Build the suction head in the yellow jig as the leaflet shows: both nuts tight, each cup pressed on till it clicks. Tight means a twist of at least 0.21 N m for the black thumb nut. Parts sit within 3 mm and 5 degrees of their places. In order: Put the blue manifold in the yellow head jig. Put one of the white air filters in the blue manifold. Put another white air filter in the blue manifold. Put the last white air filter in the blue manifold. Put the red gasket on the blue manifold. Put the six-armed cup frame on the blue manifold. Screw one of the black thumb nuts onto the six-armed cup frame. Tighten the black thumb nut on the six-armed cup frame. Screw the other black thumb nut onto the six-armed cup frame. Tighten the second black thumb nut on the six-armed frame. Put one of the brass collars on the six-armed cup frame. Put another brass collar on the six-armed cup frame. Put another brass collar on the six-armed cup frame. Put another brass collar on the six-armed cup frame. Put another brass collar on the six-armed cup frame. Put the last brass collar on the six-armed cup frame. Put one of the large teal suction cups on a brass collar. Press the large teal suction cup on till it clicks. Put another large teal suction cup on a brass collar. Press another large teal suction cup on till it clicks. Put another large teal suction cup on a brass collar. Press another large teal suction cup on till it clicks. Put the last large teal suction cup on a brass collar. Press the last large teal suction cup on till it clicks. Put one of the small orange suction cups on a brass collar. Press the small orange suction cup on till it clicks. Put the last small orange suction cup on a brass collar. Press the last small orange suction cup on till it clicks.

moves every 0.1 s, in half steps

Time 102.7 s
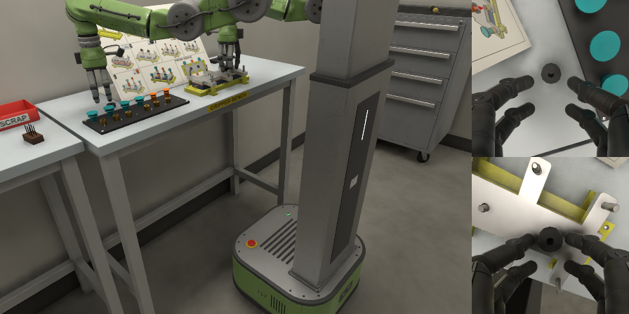C530 R492580560500600500529500596033t518476647i518525647m482524646r482476646e568529551 L393584501500600500537500407037t518526647i518473647m482474647r482527647e469528486

R501500496500526500500t500511500i500489500m500490500r500511500
R500500492500552500500t500508500i500491500m500492500r500509500
R496500491500578500500t500503498i500494497m500495498r500505498
R493500490500600500500t500509495i500485493m500489495r500510495
R489500488500612500500t500516492i500477489m500482491r500518491
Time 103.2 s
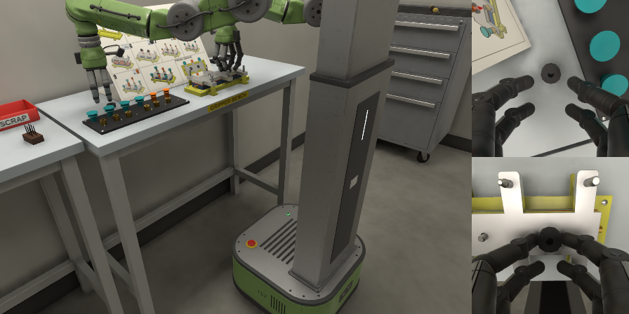C530 R491580558500600500575500566022t518481647i518519646m482514644r482486645e566532551 L393584501500600500537500407037t518526647i518473647m482474647r482527647e469528486

R486498492500618500500
R485498496502620501500t501518493i500476490m500488495r500512495
R484498499502622501500m500490496
R484498504500622500500
R485498508499620502500t500518493
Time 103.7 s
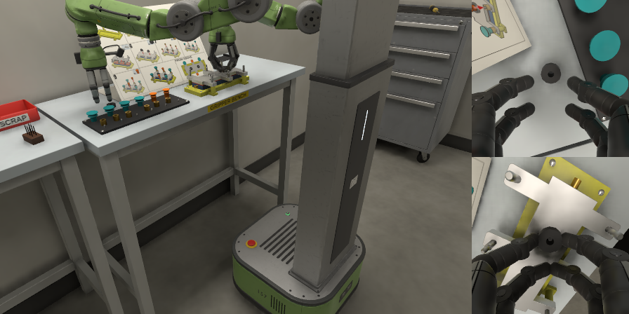C530 R486580557500600500597500476020t519482646i518518646m482506641r482494642e560538551 L393584501500600500537500407037t518526647i518473647m482474647r482527647e469528486

R488498511500620500500
R492498514500620500500
R495498517500620500500e484506504
R499498518500622500500e491498504
R503498520500622500500e494496505
